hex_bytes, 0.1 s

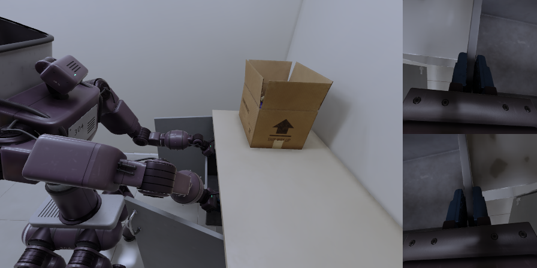R 125 793 554, 75 66 -2, -3 1 -100, 13. L 136 797 940, 74 67 -2, -3 0 -100, 13. Camera 1494, 2 55 83, 100 -4 0

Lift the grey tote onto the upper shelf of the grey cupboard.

8008008008008008009307F980180180080080092B
